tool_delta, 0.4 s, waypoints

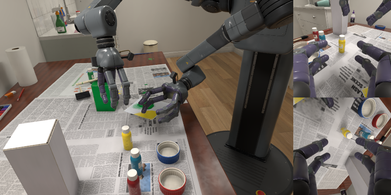R -135 354 619, 6 96 -29, 49 -28 -83, 70, tips 22 -45 176, 22 44 176, -22 45 176, -22 -44 176. L -9 432 655, -73 20 -65, -67 0 75, 75, tips 22 47 176, 22 -47 176, -22 -47 176, -22 47 176. Camera 536, -3 49 87, 100 7 0

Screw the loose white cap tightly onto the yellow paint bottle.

R500500500500500500501i500500499m500500500r500500500 L501501498500500500501t500500500i500500500m500500500r500500500
